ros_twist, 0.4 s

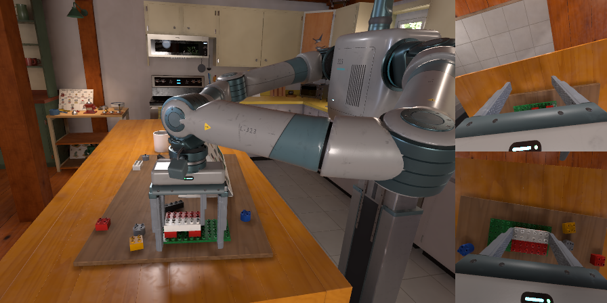R 685 178 1020, 3 24 -97, 99 -10 0, 94. L 676 349 1081, 0 0 -100, 99 -10 0, 109. Base. Camera 703 809 1430, -20 -93 -32, -98 20 3

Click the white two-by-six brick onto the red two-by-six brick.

right_twist: {linear: {x: 0.003, y: -0.001, z: 0.006}, angular: {x: 0.01, y: -0.01, z: 0.00}}
right_gripper: {position: 0.109}
left_twist: {linear: {x: -0.001, y: 0.000, z: 0.001}, angular: {x: 0.00, y: 0.00, z: 0.00}}
left_gripper: {position: 0.109}
cmd_vel: {linear: {x: 0.000, y: 0.000}, angular: {z: 0.000}}
